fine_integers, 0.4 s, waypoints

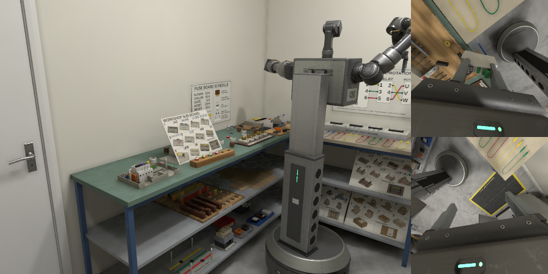R 424 -261 529, -1 0 -100, 90 -44 -1, 110. L 383 399 192, -1 0 -100, -62 -78 0, 44. Base. Camera -1768 -1021 635, 62 74 -25, 77 -64 -1
42403,-26108,52866,-26578,-16649,90,11000,38341,39880,19225,-29652,10307,118,4403,0,0,0

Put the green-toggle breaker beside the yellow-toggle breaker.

41963,-25987,53059,-26604,-16667,50,11000,37927,40013,19400,-29692,10241,-26,3405,-6542,-298,907
